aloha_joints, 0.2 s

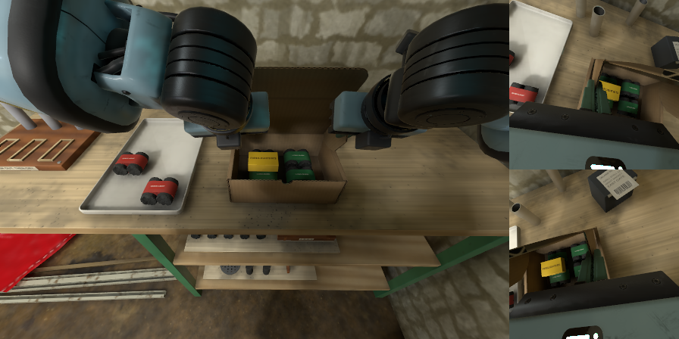R joints 139 42 -87 124 65 -88 84, 543 -150 976, 67 1 -74, -2 -100 -3, 2. L joints 152 23 -100 117 70 -85 103, 535 58 976, 68 4 -73, 10 -99 4, 2. Torso joints 294. Base. Head 3 46. Camera 228 4 1195, 69 4 -72, 5 -100 0
[2.644, 0.398, -1.741, 2.047, 1.226, -1.490, 1.789, 0.02, 2.433, 0.733, -1.523, 2.172, 1.135, -1.535, 1.471, 0.02, 0.294, 0.000, 0.000, 0.000, 0.052, 0.811]

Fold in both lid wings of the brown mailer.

[2.643, 0.396, -1.750, 2.074, 1.192, -1.498, 1.824, 0.00, 2.424, 0.740, -1.532, 2.205, 1.094, -1.534, 1.500, 0.00, 0.294, 0.000, 0.000, 0.000, 0.053, 0.812]
